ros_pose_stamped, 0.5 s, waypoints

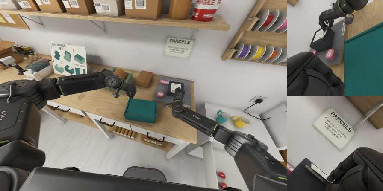R 652 -188 954, 75 -14 -64, 63 -12 77, 1, tips 12 32 104, 17 45 106, 3 46 106, -11 44 102, -23 40 92. L 531 124 1005, 6 3 -100, -45 89 0, 0, tips 12 -33 104, 18 -40 105, 3 -40 105, -11 -42 102, -23 -44 92. Base. Head 6 49. Camera 131 8 1483, 65 6 -75, 10 -100 0
right_pose: {position: {x: 0.6516, y: -0.1882, z: 0.9542}, orientation: {x: 0.699, y: 0.577, z: 0.270, w: 0.325}}
right_gripper: {position: 0.0010}
right_thumb: {thumb_x: 0.0124, thumb_y: 0.0321, thumb_z: 0.1040}
right_index: {index_x: 0.0172, index_y: 0.0451, index_z: 0.1063}
right_middle: {middle_x: 0.0032, middle_y: 0.0462, middle_z: 0.1058}
right_ring: {ring_x: -0.0108, ring_y: 0.0437, ring_z: 0.1023}
right_little: {little_x: -0.0233, little_y: 0.0403, little_z: 0.0920}
left_pose: {position: {x: 0.5305, y: 0.1242, z: 1.0046}, orientation: {x: -0.230, y: 0.972, z: 0.007, w: 0.034}}
left_gripper: {position: 0.0000}
left_thumb: {thumb_x: 0.0118, thumb_y: -0.0334, thumb_z: 0.1041}
left_index: {index_x: 0.0182, index_y: -0.0403, index_z: 0.1048}
left_middle: {middle_x: 0.0032, middle_y: -0.0405, middle_z: 0.1050}
left_ring: {ring_x: -0.0107, ring_y: -0.0419, ring_z: 0.1024}
left_little: {little_x: -0.0230, little_y: -0.0438, little_z: 0.0920}
base: {forward: 0.0000, left: 0.0000, turn_left: 0.000}
head: {pan: 0.098, tilt: 0.851}

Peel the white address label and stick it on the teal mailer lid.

right_pose: {position: {x: 0.6532, y: -0.1882, z: 0.9739}, orientation: {x: 0.700, y: 0.577, z: 0.270, w: 0.323}}
right_gripper: {position: 0.0000}
right_thumb: {thumb_x: 0.0141, thumb_y: 0.0445, thumb_z: 0.0998}
right_index: {index_x: 0.0171, index_y: 0.0355, index_z: 0.1022}
right_middle: {middle_x: 0.0033, middle_y: 0.0408, middle_z: 0.1033}
right_ring: {ring_x: -0.0101, ring_y: 0.0416, ring_z: 0.1012}
right_little: {little_x: -0.0231, little_y: 0.0407, little_z: 0.0917}
left_pose: {position: {x: 0.5313, y: 0.1239, z: 1.0043}, orientation: {x: -0.230, y: 0.972, z: 0.007, w: 0.034}}
left_thumb: {thumb_x: 0.0120, thumb_y: -0.0378, thumb_z: 0.1025}
left_index: {index_x: 0.0187, index_y: -0.0414, index_z: 0.1048}
left_middle: {middle_x: 0.0033, middle_y: -0.0401, middle_z: 0.1048}
left_ring: {ring_x: -0.0107, ring_y: -0.0418, ring_z: 0.1024}
left_little: {little_x: -0.0230, little_y: -0.0443, little_z: 0.0919}
base: {forward: 0.0000, left: 0.0001, turn_left: 0.000}
